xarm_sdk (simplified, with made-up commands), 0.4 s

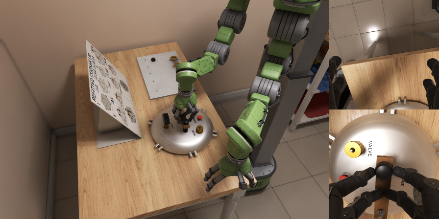R 434 193 888, 0 0 -100, 98 20 0, 25, tips 18 -20 147, 18 21 147, -18 7 142, -18 -8 143. L 356 552 938, 0 -1 -100, 100 -8 0, 126, tips 18 74 147, 18 -74 147, -18 -74 147, -18 74 147. Base. Camera 613 937 1730, -8 -69 -72, -99 15 -3
right.set_servo_cartesian([433.7, 192.6, 888.4, 179.8, 0.1, 101.6])
right.set_gripper_position(167)
right.move_thumb(17.9, -20.1, 146.7)
right.move_index(18.4, 20.6, 147.1)
right.move_middle(-18.4, 6.7, 142.2)
right.move_ring(-18.4, -8.1, 142.6)
left.set_servo_cartesian([355.9, 552.1, 938.0, -179.9, 0.4, 85.2])
left.set_gripper_position(850)
left.move_thumb(18.4, 74.0, 146.6)
left.move_index(18.4, -74.1, 146.5)
left.move_middle(-18.4, -74.1, 146.5)
left.move_ring(-18.4, 74.1, 146.5)
base.move(0.0, 0.0, 0.0)

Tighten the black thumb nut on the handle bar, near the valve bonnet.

right.set_servo_cartesian([443.3, 198.6, 893.4, 179.9, 0.1, 139.7])
right.set_gripper_position(239)
right.move_thumb(17.9, -25.9, 146.3)
right.move_index(18.4, 26.1, 146.1)
right.move_middle(-18.4, 19.9, 144.6)
right.move_ring(-18.4, -20.1, 145.0)
left.set_servo_cartesian([355.9, 552.3, 937.8, -179.9, 0.4, 85.2])
base.move(0.0, -0.1, 0.0)
